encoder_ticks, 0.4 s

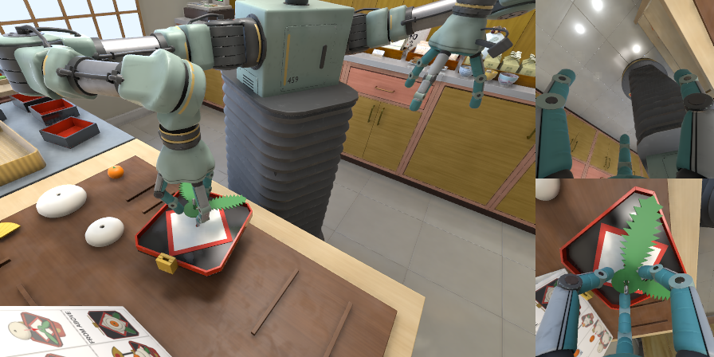R joints 101 85 -97 130 -124 113 120, 323 -408 139, 0 0 -100, 39 92 0, 42, tips 0 -26 146, 27 15 146, -25 15 147. L joints 114 32 -84 112 -107 123 -38, 402 115 311, 0 0 -100, 20 -98 0, 142, tips 0 82 147, 71 -41 147, -71 -41 147. Torso joints 331. Base. Camera 702 -480 515, -66 41 -63, 50 87 5
3196,3020,946,3524,633,3333,3414,42,0,-26,146,27,15,146,-25,15,147,3343,2409,1097,3317,829,3451,1611,142,0,82,147,71,-41,147,-71,-41,147,331,0,0,2048

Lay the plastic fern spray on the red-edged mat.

3133,3022,919,3527,618,3239,3463,38,0,-25,146,25,14,146,-24,14,146,3343,2409,1097,3317,829,3451,1611,142,0,82,147,71,-41,147,-71,-41,147,331,0,0,2048
